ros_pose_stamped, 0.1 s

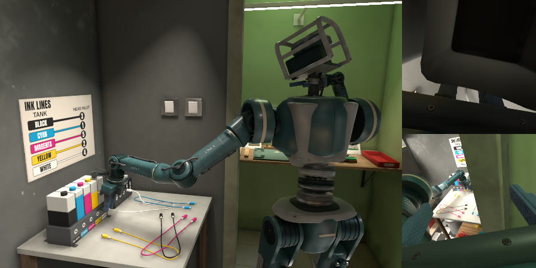R 355 -125 564, -2 99 -14, 100 2 0, 110. L 230 778 55, 10 25 -96, 92 -40 -1, 24. Base. Camera -905 600 570, 97 -18 -18, -19 -98 1
right_pose: {position: {x: 0.3550, y: -0.1248, z: 0.5639}, orientation: {x: -0.529, y: -0.541, z: -0.458, w: 0.467}}
right_gripper: {position: 0.1100}
left_pose: {position: {x: 0.2296, y: 0.7776, z: 0.0548}, orientation: {x: -0.830, y: -0.541, z: -0.109, w: 0.079}}
left_gripper: {position: 0.0244}
base: {forward: 0.0000, left: 0.0000, turn_left: 0.000}

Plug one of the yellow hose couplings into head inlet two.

right_pose: {position: {x: 0.3548, y: -0.1247, z: 0.5641}, orientation: {x: -0.529, y: -0.541, z: -0.458, w: 0.467}}
left_pose: {position: {x: 0.2193, y: 0.7674, z: 0.0693}, orientation: {x: -0.835, y: -0.532, z: -0.113, w: 0.084}}
